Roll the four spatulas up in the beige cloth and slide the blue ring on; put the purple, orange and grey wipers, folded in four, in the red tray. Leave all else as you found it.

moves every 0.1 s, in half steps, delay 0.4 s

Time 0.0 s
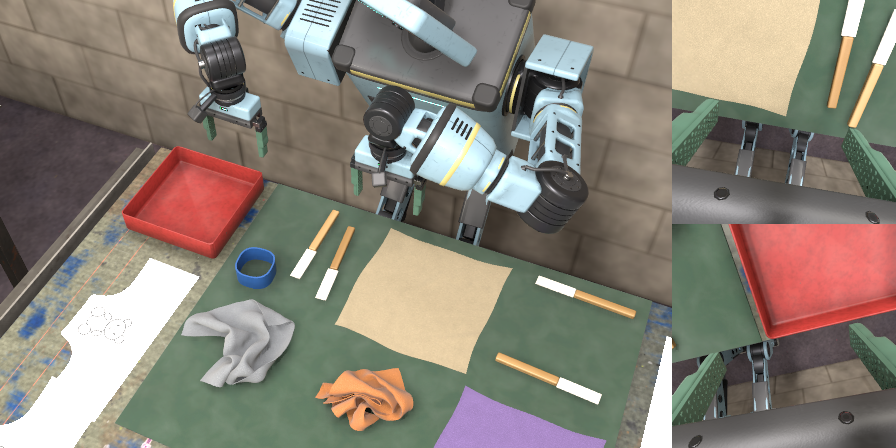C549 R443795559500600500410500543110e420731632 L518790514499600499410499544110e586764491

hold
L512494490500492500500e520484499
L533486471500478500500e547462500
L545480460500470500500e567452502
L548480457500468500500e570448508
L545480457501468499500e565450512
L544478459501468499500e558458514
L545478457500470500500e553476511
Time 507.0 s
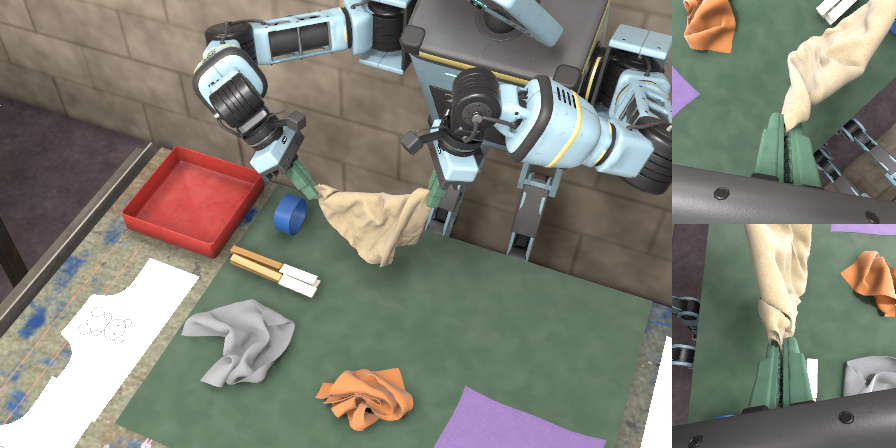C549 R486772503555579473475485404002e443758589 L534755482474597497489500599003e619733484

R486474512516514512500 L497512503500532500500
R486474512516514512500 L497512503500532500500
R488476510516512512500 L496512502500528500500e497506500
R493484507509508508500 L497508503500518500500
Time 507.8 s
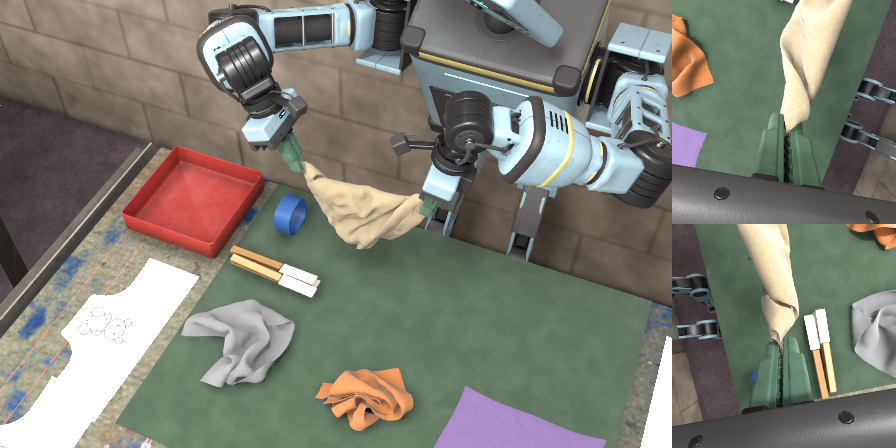C549 R480761508535592484458500409002e446745585 L532761483476597508533500594003e616739482

hold
hold
hold
hold
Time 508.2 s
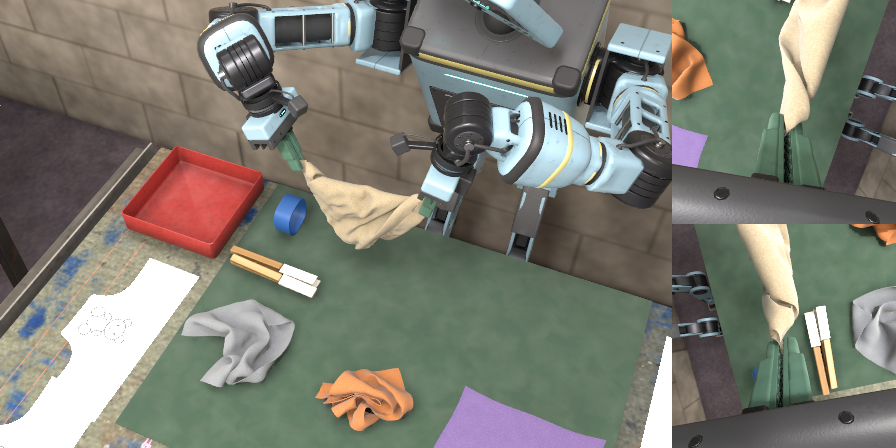C549 R479761508534593484457500410002e446744585 L532761483476597509536500593003e616740482

R490500505
R480500509
R485500508
hold
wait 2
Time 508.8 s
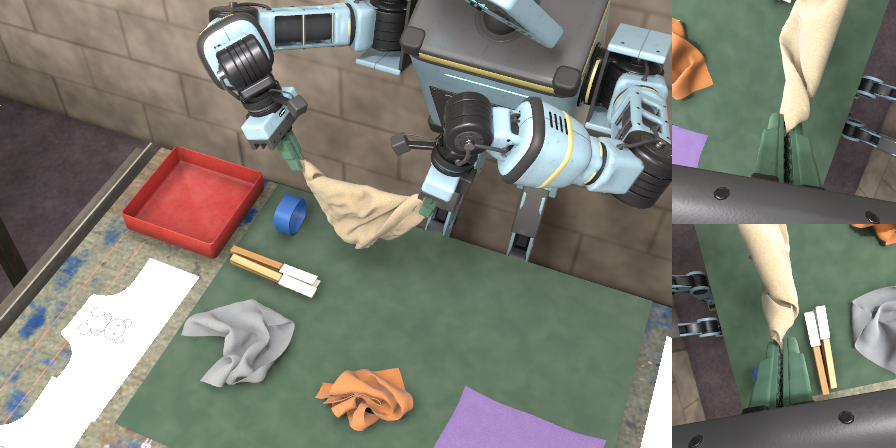C549 R479761509534593484457500410002e446744586 L532761483476597509536500593003e616740482

R490500505
R480500509
R485500508
hold
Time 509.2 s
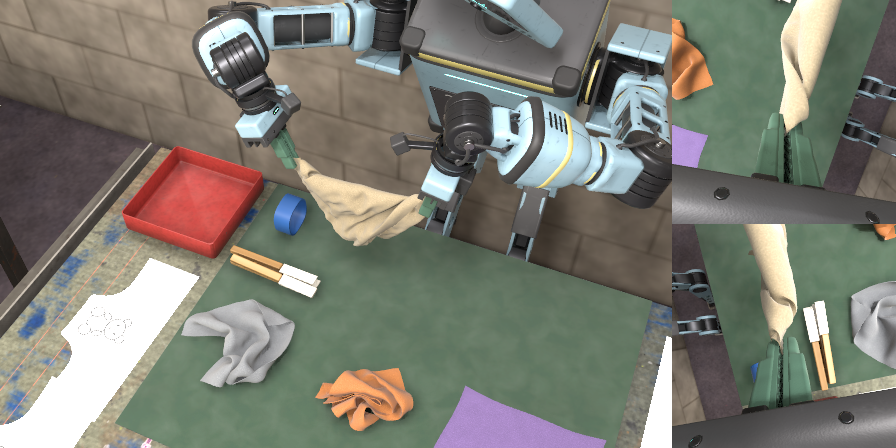C549 R477761510534593484457500410002e445744587 L532761483476597509536500593003e616740482

hold
hold
R490500505
R480500509
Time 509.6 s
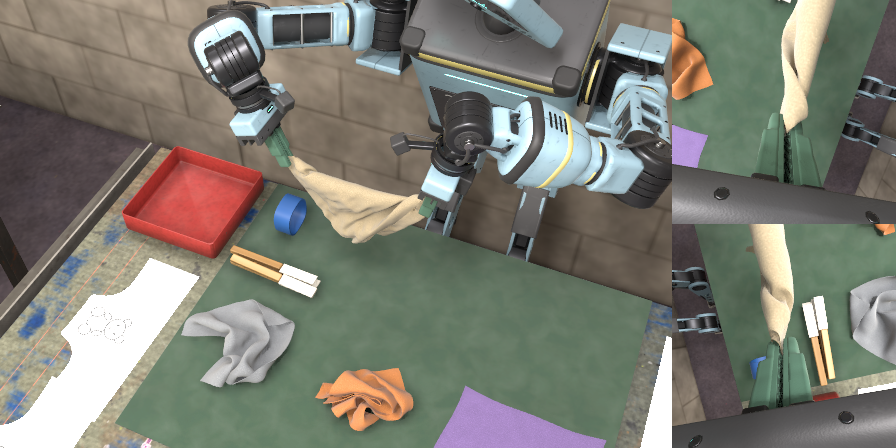C549 R474761511534593484457501410002e445745588 L532761483476597509536500593003e616740482

R485500508
hold
hold
hold
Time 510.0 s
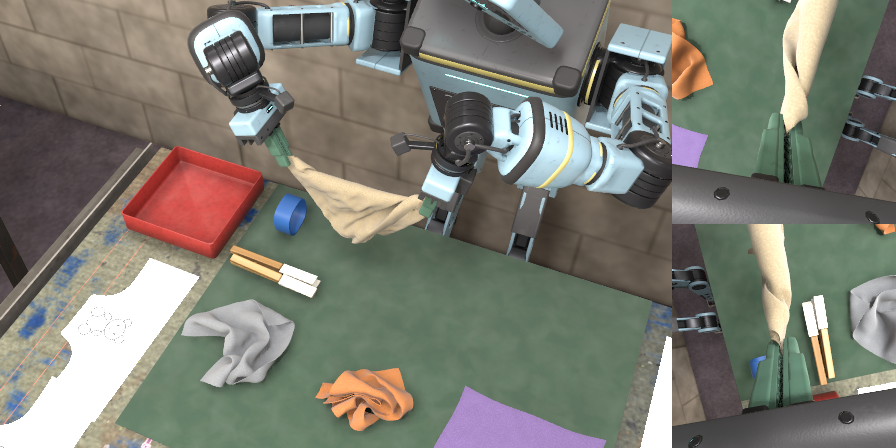C549 R473761511534593484457500410002e445745588 L532761483476597509536500593003e616740482

R489500506
R480500509
R486500506
R496500502
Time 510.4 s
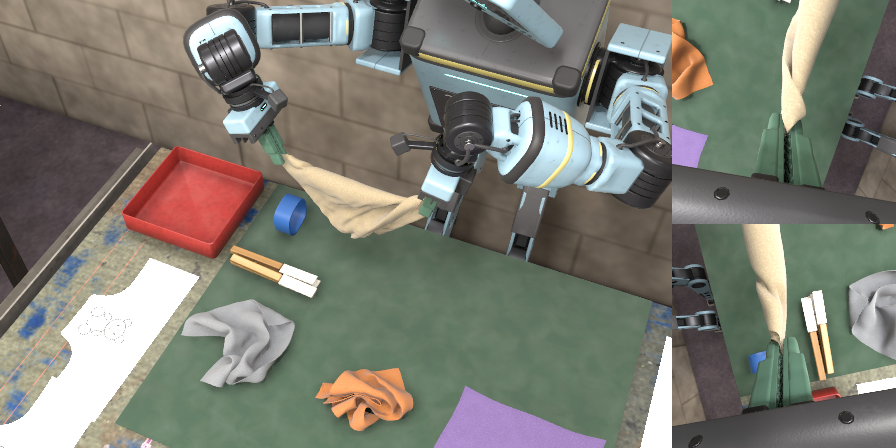C549 R471761512534593484457501410002e444745589 L532761483476597509536500593003e616740482

R500500500
hold
hold
R490500505
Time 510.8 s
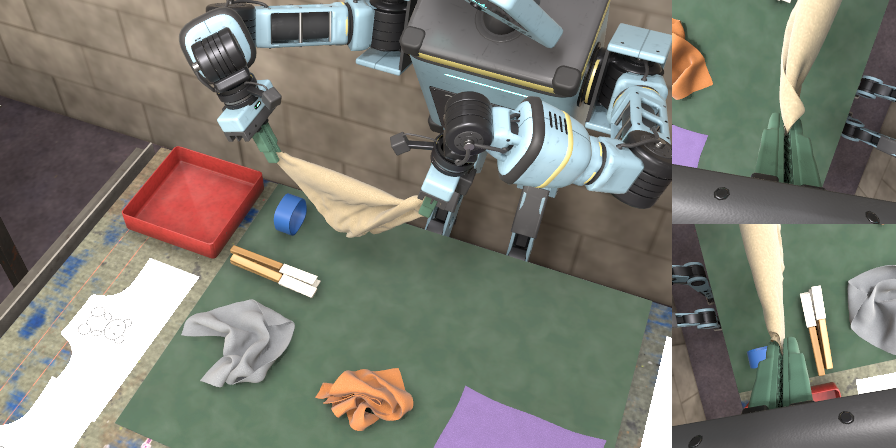C549 R469761514534593484457501410002e444746591 L532761483476597509536500593003e616740482

R482500508e498494511
R485500508
hold
hold
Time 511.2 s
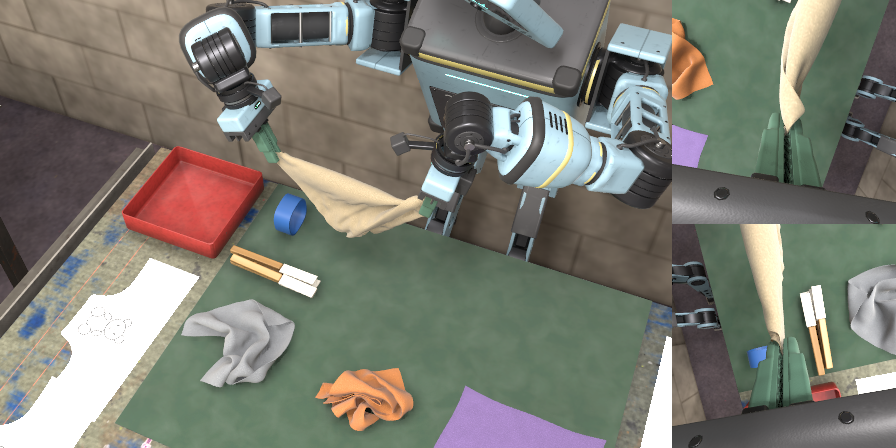C549 R469761514534593484457501410002e444746591 L532761483476597509536500593003e616740482

hold
R499500501
R489500506
R480500509
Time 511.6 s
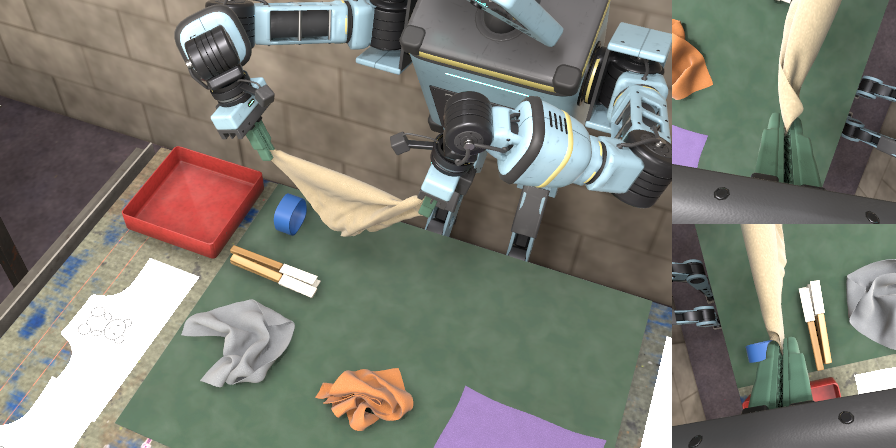C549 R466761515534593484457500410002e443745592 L532761483476597509536500593003e616739482

R486500506
R494500503
hold
hold
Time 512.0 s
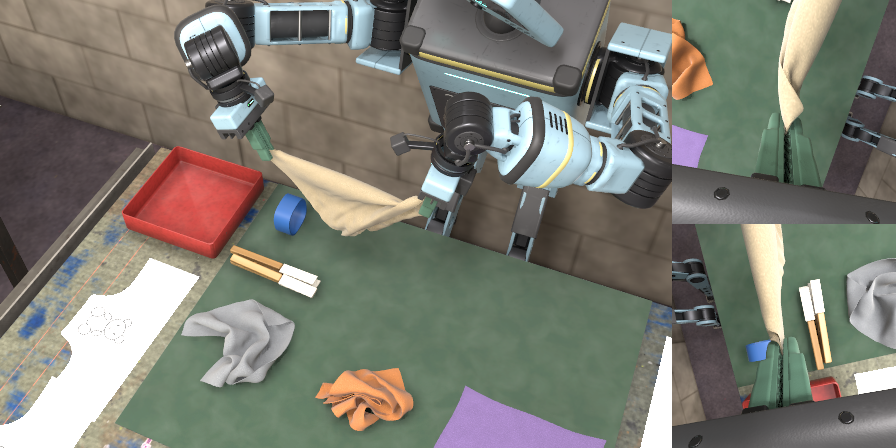C549 R465761515534593484457500410002e443745593 L532761483476597509536500593003e616739482

R489500506
R480500509
R485500508
hold
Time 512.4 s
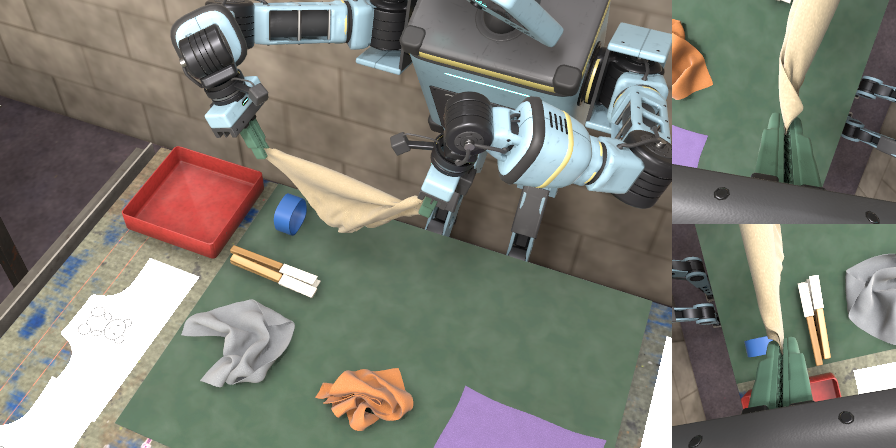C549 R463761516534593484457501410002e443746594 L532761483476597509536500593003e616739482

hold
hold
hold
hold
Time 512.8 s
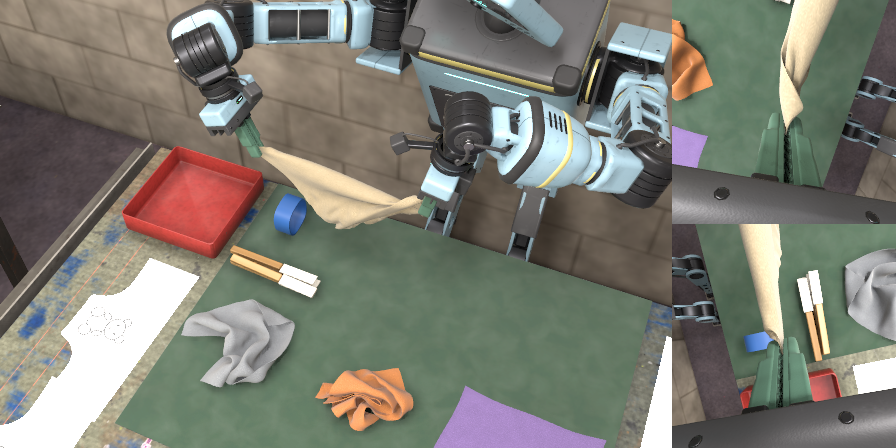C549 R461761517534593484457501410002e443746595 L532761483476597509536500593003e616739482

R515484492500500503500 L499516501504502507500
R533470482502500504500 L494534503509504517500
R543464477503500506500 L496542502509506522500
R545466479 L494540503509506522500
R543466480502500504500 L493540504509506520500
R543466480e522468468 L492540506509506520500
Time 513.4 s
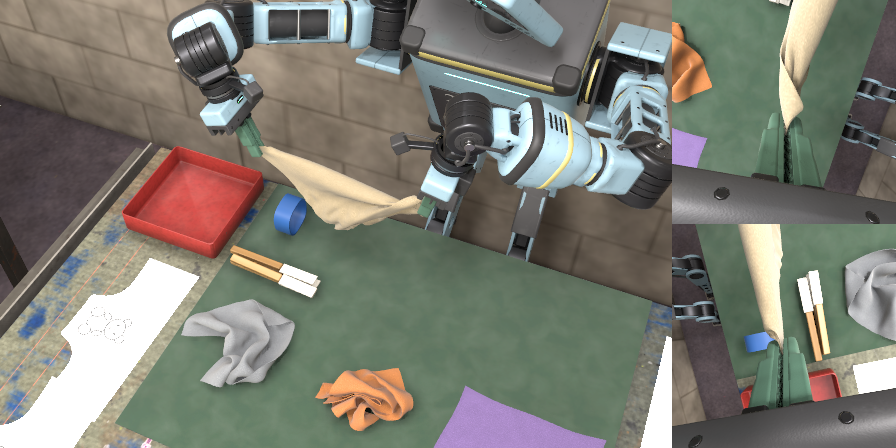C549 R462760517533593484457500410002e443745594 L531762483474596510536500593003e617741482

R545466479503500503500 L492540506509506522500
R543466477 L490540505509504522500
R550462476499500499500 L485546508511502521500
R556456473496500493500 L476552514512502522500
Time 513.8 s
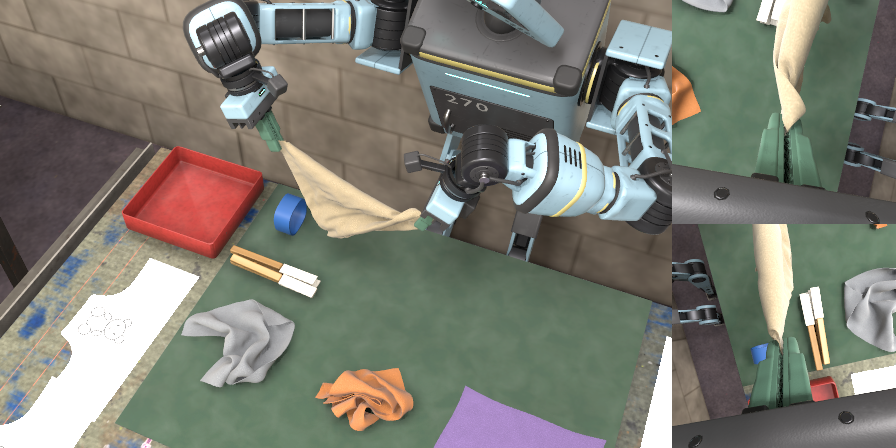C549 R472752512530594486457500410002e447740586 L530771484459590518540500592003e624752478

R560454471495500490500 L472556515511500524500e519560504
R561456470495500490500 L474556514511500524500e517558505
R561456470495500490500 L474556514511500524500
R556458473495500490500e533474473 L476550511511500521522
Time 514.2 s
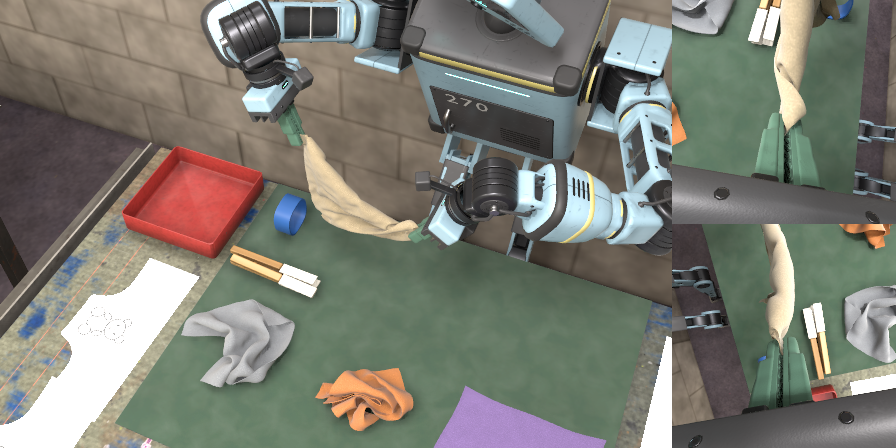C549 R480745508529595487457501410002e452734579 L528779485448581525543500590003e629764477

R533474485 L485530508506500514500
R511492497
hold
L500500500500500500525
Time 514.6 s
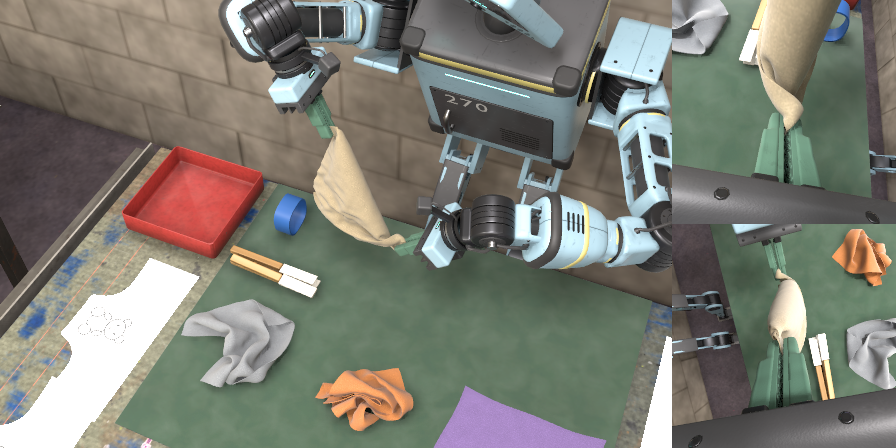C549 R495734501536592484457501410002e460729571 L521793488433567532544500590003e632778479

hold
hold
hold
L504496498
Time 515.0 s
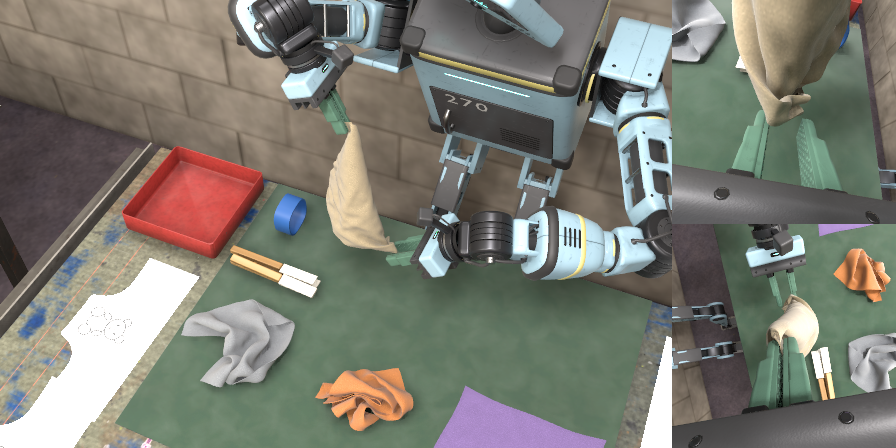C549 R500731499538591482457500410002e462726569 L519797489429562534544500590025e633783480

L524486489503500503500
L545474479506500508500
L556470473506500511500
L556470473505500510500
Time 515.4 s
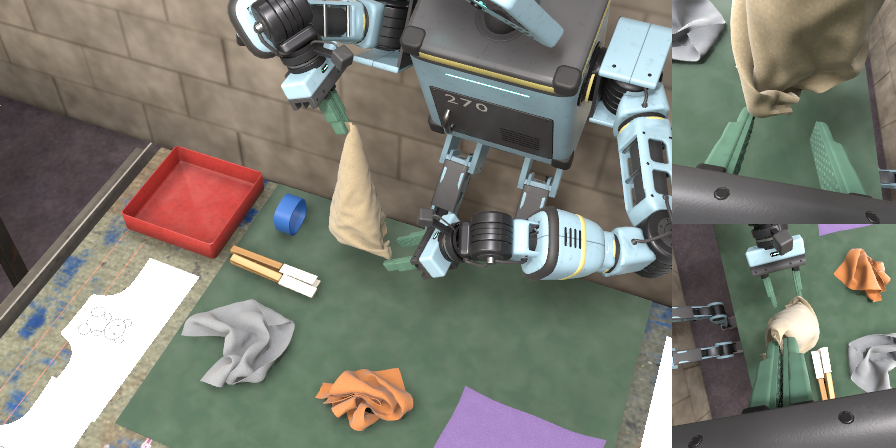C549 R500731499538591482457500410002e462726569 L520797489429561534544500590050e633783480

L554470474505500510500
L554470474505500510500
L554470474505500510500e550496508
L550472476505500510500e544494508
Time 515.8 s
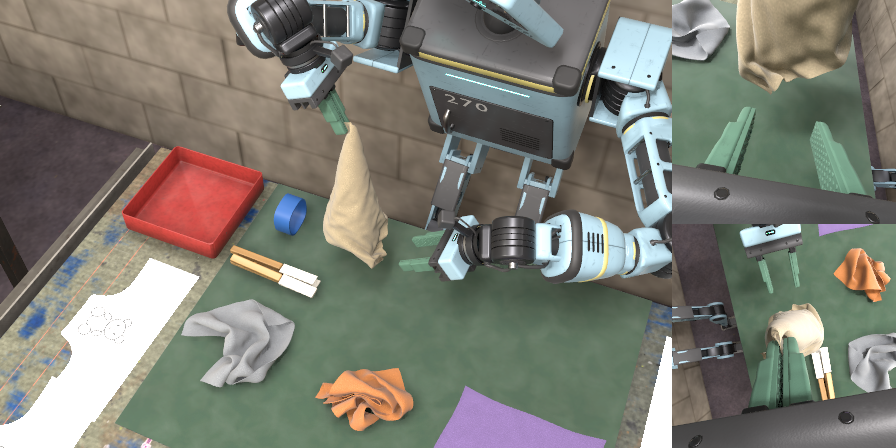C549 R500731499538591482457500410002e462726569 L528793485426557536543500590050e642784480

L531482485
L510494495501502501500
R499500499
hold
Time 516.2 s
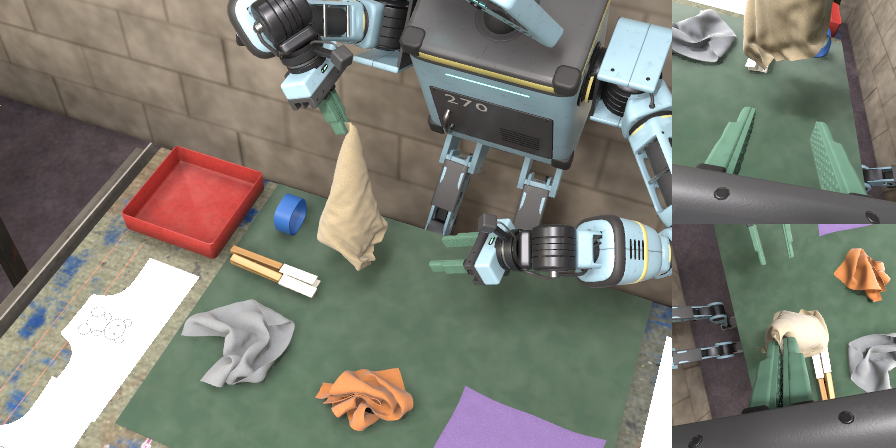C549 R500731499538591482457500410002e462726569 L539787480422551537543500590050e653784482

hold
L500500500
hold
hold
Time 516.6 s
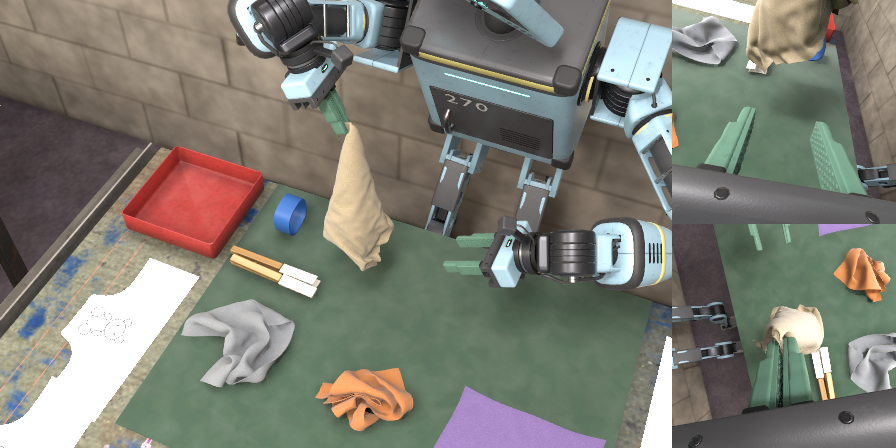C549 R500731499538591482457500410002e462726569 L544783477421547539544500590050e656784483

hold
hold
hold
hold
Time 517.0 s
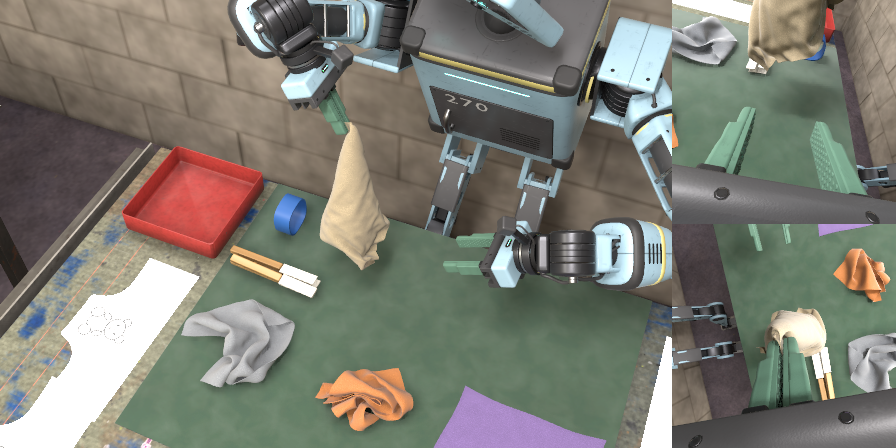C549 R500731498538591482457500410002e463726569 L544783477421547539544500590050e656784483

hold
hold
hold
hold
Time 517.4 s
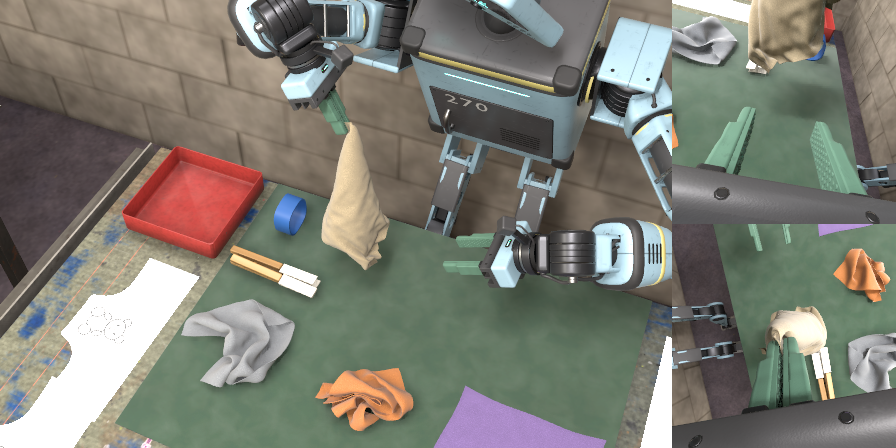C549 R500731498538591482457500410002e462726569 L544783477421547539544500590050e656784483

hold
hold
hold
hold
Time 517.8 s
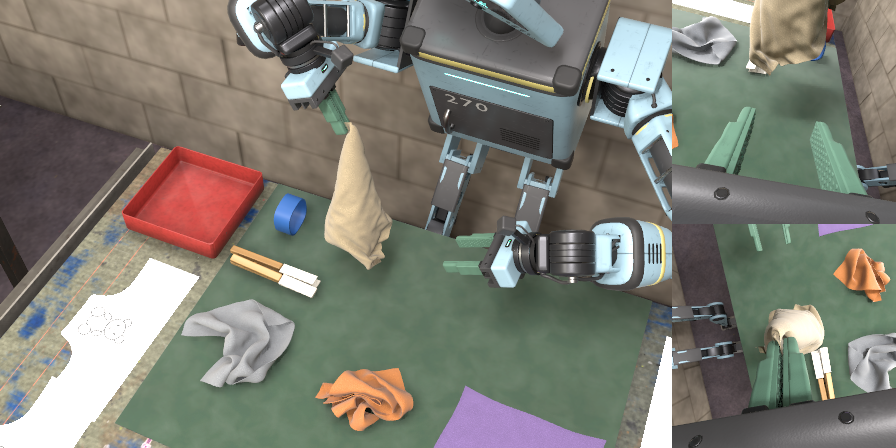C549 R500731498538591482457500410002e462726569 L544783477421547539544500590050e656784483

hold
hold
hold
hold
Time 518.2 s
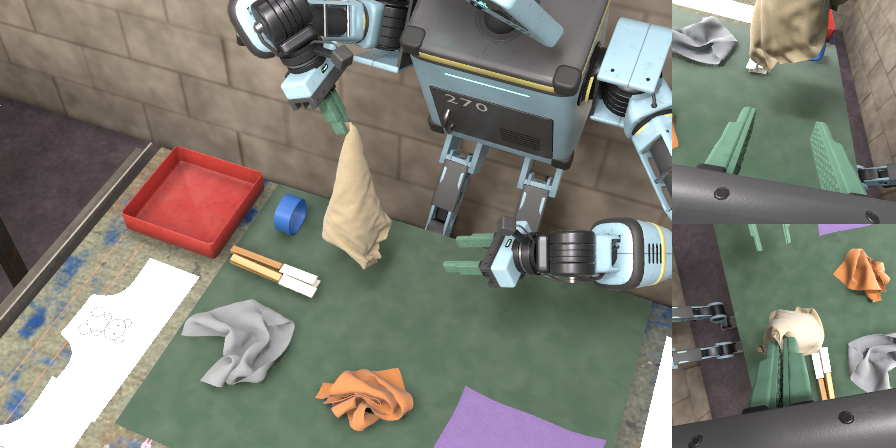C549 R500731498538591482457500410002e462726569 L544783477421547539544500590050e656784483

hold
hold
hold
hold
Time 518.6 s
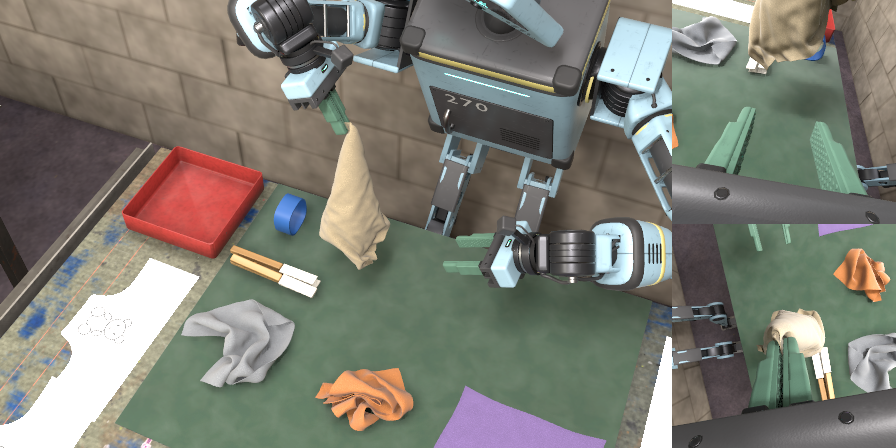C549 R500731498538591482457500410002e462726569 L544783477421547539544500590050e656784483

hold
hold
hold
hold
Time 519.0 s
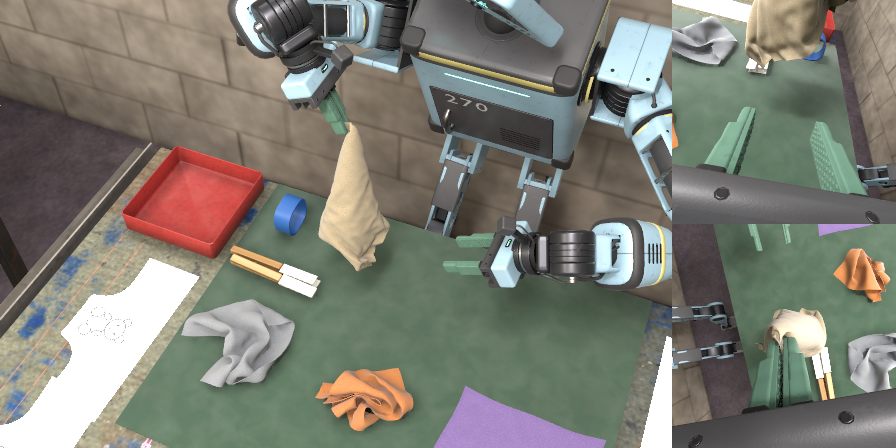C549 R500731498538591482457500410002e462726569 L544783477421547539544500590050e656784483

hold
hold
hold
hold
hold
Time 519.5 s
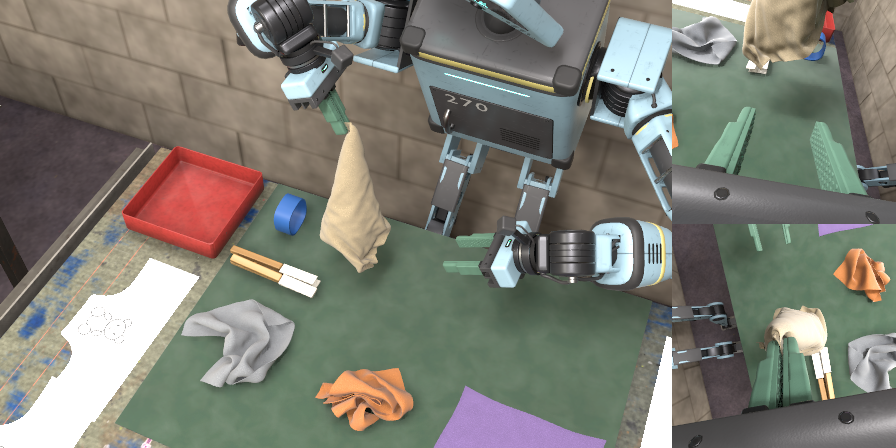C549 R500731498538591482457500410002e462726569 L544783477421547539544500590050e656784483

hold
hold
hold
hold
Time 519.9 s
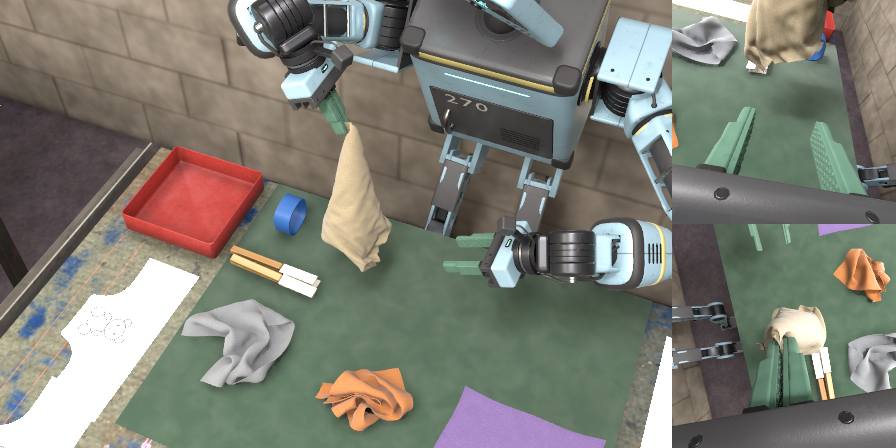C549 R500731498538591482457500410002e462726569 L544783477421547539544500590050e656784483

hold
hold
hold
hold
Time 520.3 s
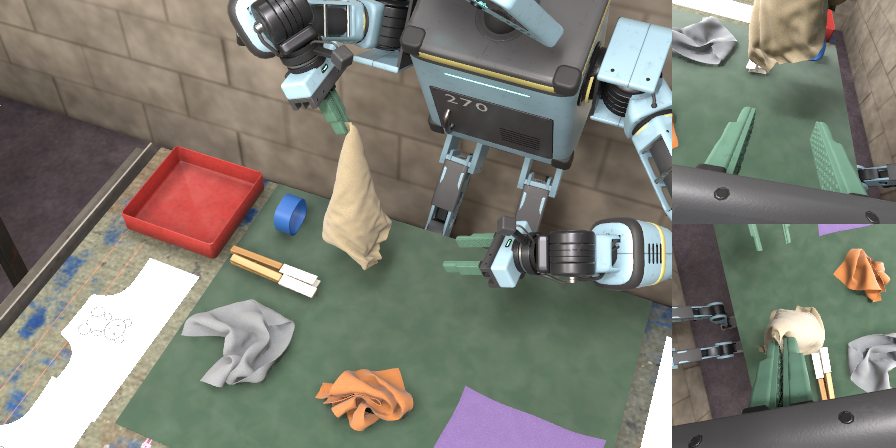C549 R500731498538591482457500410002e462726569 L544783477421547539544500590050e656784483

hold
hold
R501498499500514500500 L499496499500500500505
R504498496503528500500 L499494499500500500510
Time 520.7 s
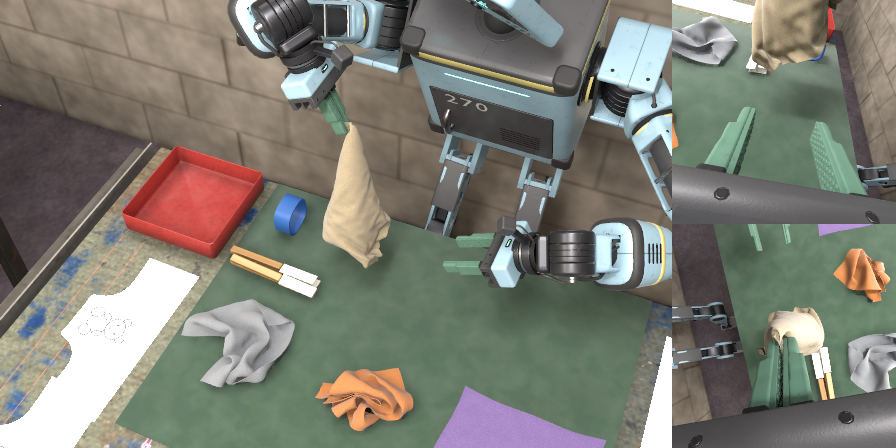C549 R500731498538591482457500410002e462726569 L544783477421547539544500590050e656784483

R505498494504530501500 L499492499
R504498493503530503500 L500492497500500500505
R504496493501532501500 L498490496
R504496496501532501500 L498492496500498500505
R504496496503530503500 L500492497
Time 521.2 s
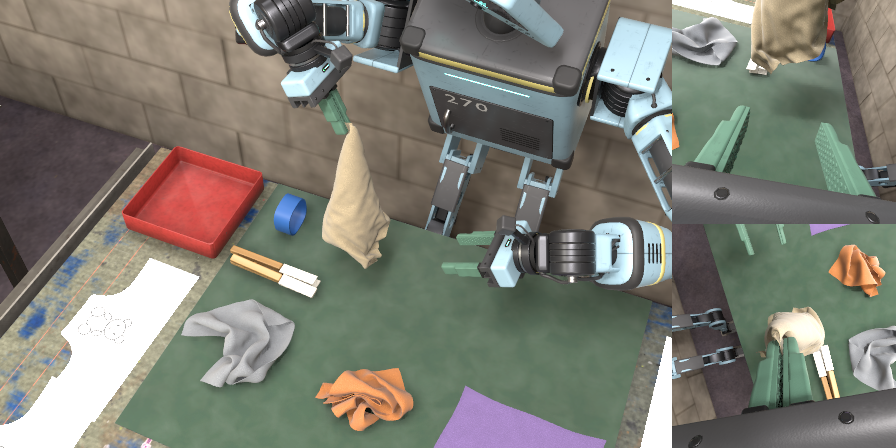C549 R500730498536591480450500413002e462726570 L544783477421547539544500590059e656783482

R504496496503530503500e507482507 L500492497500500500505
R504498496503532503500 L500492497
R504498496503532500500 L499492499500500500505
R504496496503530500500 L497490497
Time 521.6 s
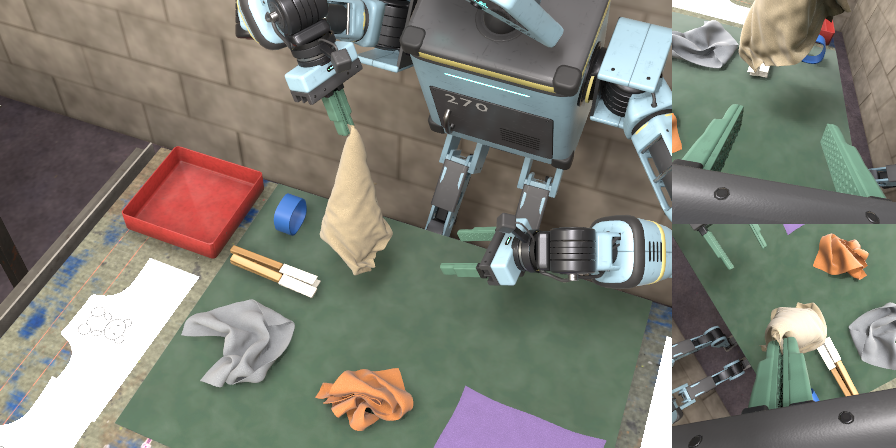C549 R501730497529592473429501430002e462724571 L544781476421547538544500590070e655782482

R503498494503530503500 L498492496500500500505
R503498494503530503500 L500492497
R504496496501530501500 L499492499500500500505
R504496496501530501500e513480504 L499492499
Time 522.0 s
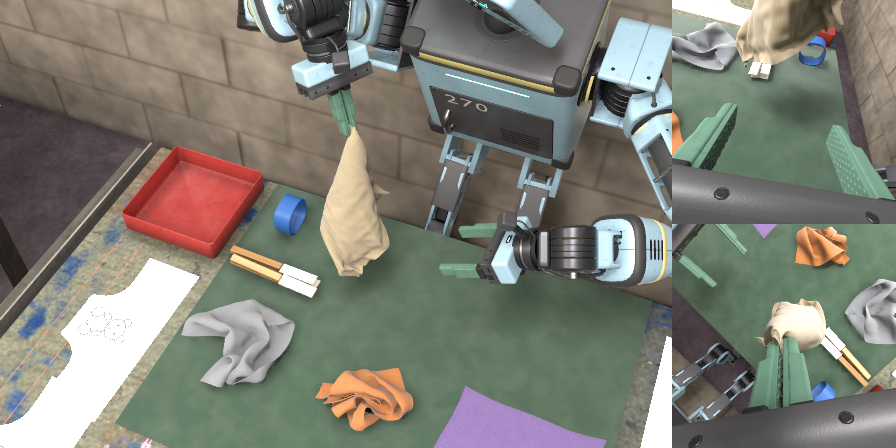C549 R502729496520593469414501449002e464720572 L544779476421547538543500590080e654782482

R503498497503532503500 L499492499
R504498496504532501500 L497492497
R503498494503530500500 L497492497500500500503
R503498494503530500500 L496492499
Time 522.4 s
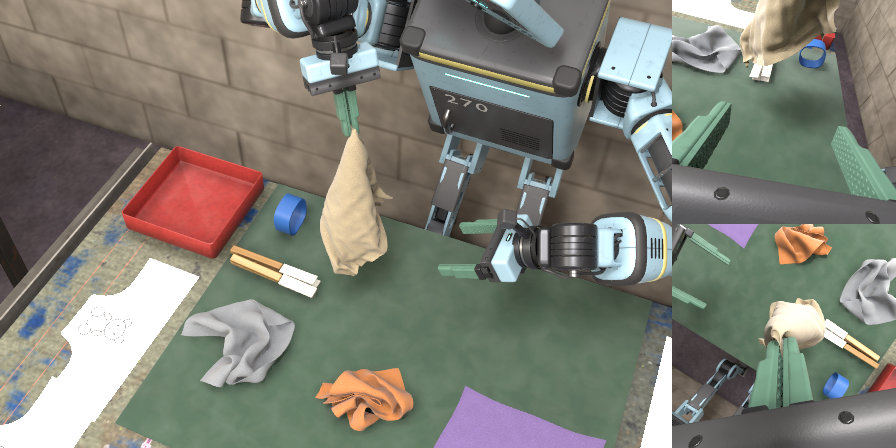C549 R503728495511594467405501470002e466718572 L543777475421547538543500590090e654781481

R503498494504530498500 L496492499
R504496496503530497500 L496492499
R504496496501530499500 L496492499500500500504
R503496494503532500500 L496492499
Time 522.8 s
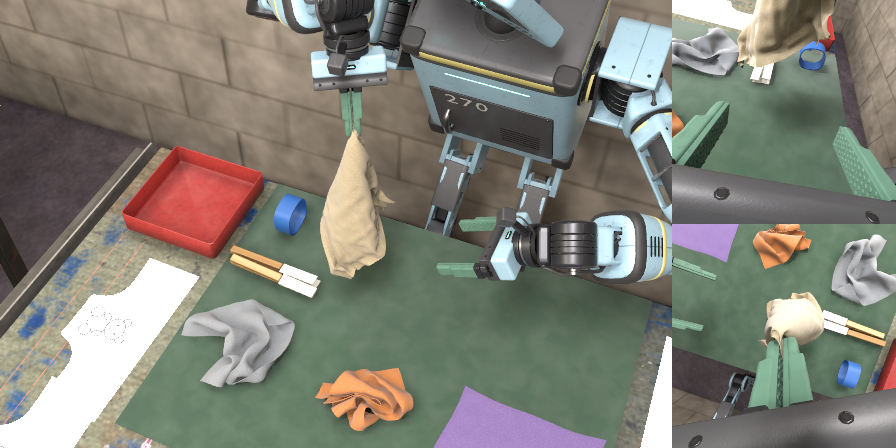C549 R503728493502594467400500494002e470714571 L543775475421547538544500590093e653780481

R504498493503532500500e525484493 L496492499
R505498494503530500500 L497492497
R504498496503530500500 L497490500500500500504
R503498497503530500500 L496490499
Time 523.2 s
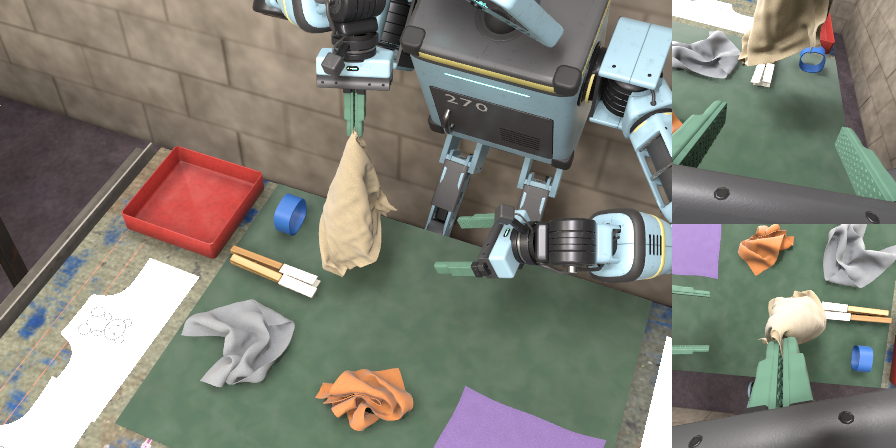C549 R504727492496595469402502518002e474712570 L542773474421547538544500590097e651779480

R504498496504530498500 L496492499
R503496494504532498500 L496492499
R504498496503532500500 L496492499500500500504
R504498496503530500500 L496492499
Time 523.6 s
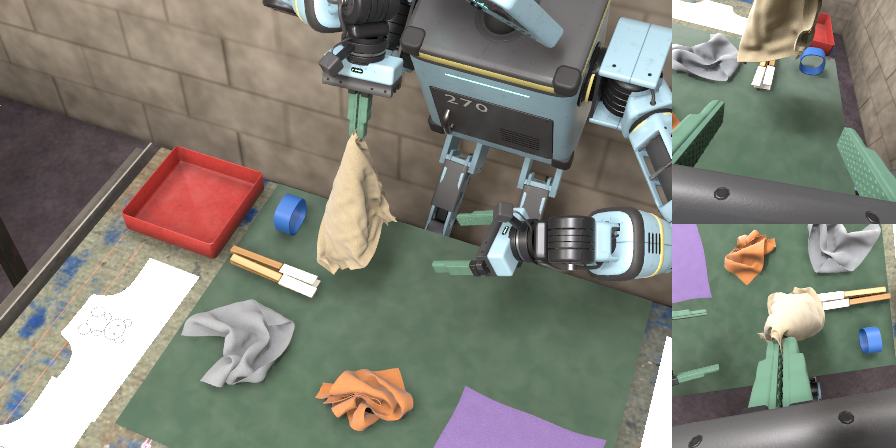C549 R505727491489596473409501541002e479709568 L541771474421547538544500590101e650778480

R504496496503528500500 L499492499
R503498497500518500500 L499494499
R501500499500506500500
hold
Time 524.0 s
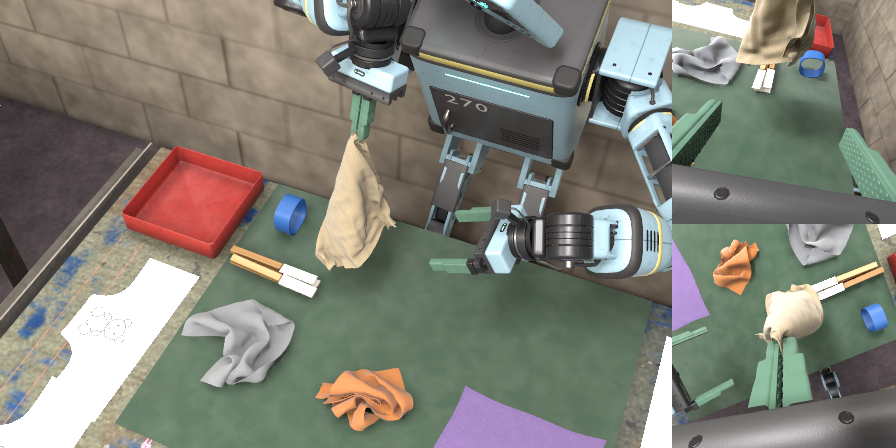C549 R506726490484596479421501562002e484707565 L540770474421547539544500590105e649777479

hold
hold
hold
hold
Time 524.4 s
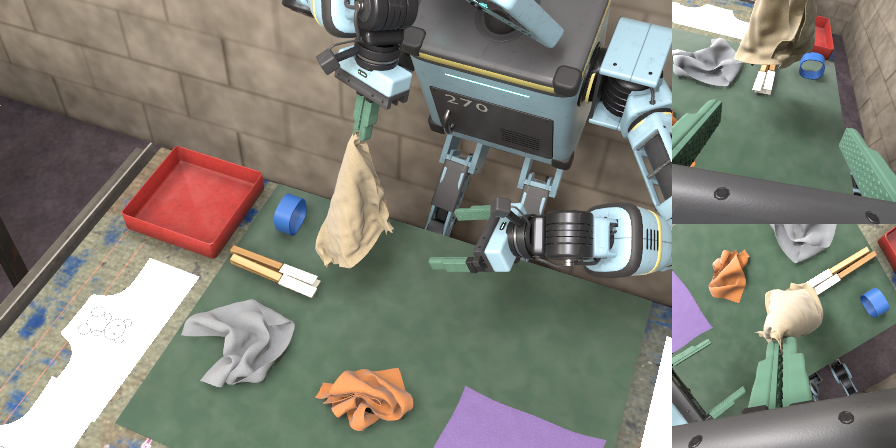C549 R506726490482597482430500572002e488707563 L540768474421547539544500590105e648777479

hold
hold
hold
hold
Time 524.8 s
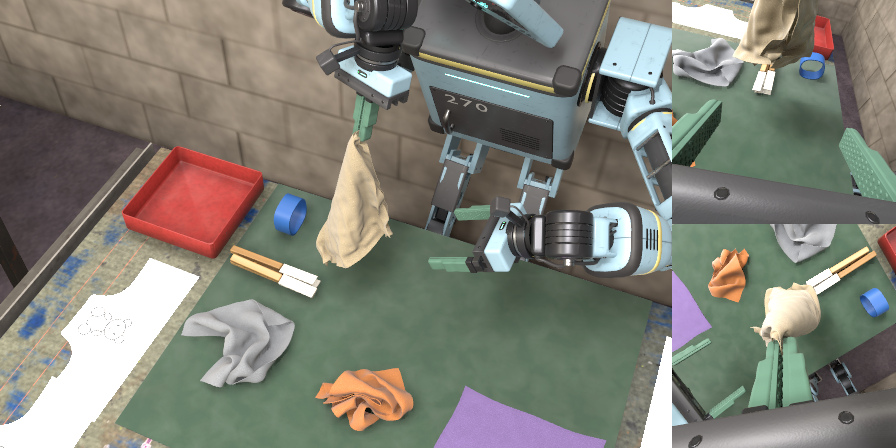C549 R506726490482597482430500572002e488707563 L540768474421547539544500590105e648777479

hold
L482496499506500511488
L463490498511500521476e482522502
L456490500511500524500
L458490501512500525488
L459490500512500525500
L463488498511498524500
